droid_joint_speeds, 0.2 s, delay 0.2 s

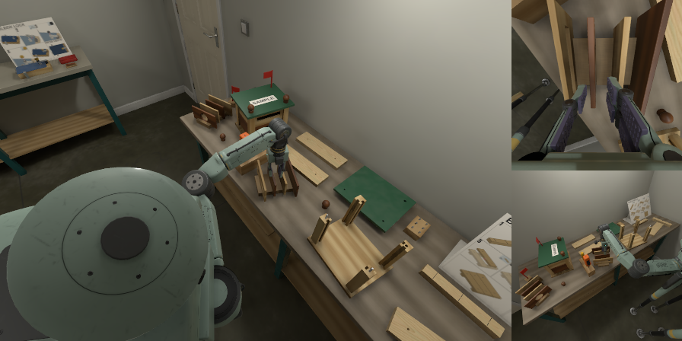R joints -104 102 80 79 -101 -103 111, 479 515 131, 0 -1 -100, 100 4 0, 32. Torso joints 615. Base. Camera 312 -158 957, 7 64 -76, 99 -11 0

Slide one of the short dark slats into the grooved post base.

[-0.02, 0.01, -0.01, -0.04, 0.00, -0.02, 0.05, 0.74, 0.000, 0.000, 0.000, 0.00]
